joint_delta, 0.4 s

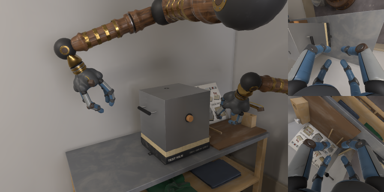R joints 80 50 -130 142 -4 -102 -14, 496 -251 204, 58 -27 -77, 28 95 -12, 59, tips 0 -39 179, 38 0 179, 0 39 179, -39 0 179. L joints -19 98 107 97 -88 -98 -124, 662 373 347, 2 -45 -89, -67 65 -35, 53, tips 0 36 179, 36 0 179, 0 -36 179, -36 0 179. Torso joints 481. Base. Camera -170 613 600, 85 -46 -26, -49 -87 -5

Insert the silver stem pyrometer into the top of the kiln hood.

R548487657451739467425499m500501500r500500500 L500500500500500500500501t500500500i501500500m500500500r500500500 B500500500
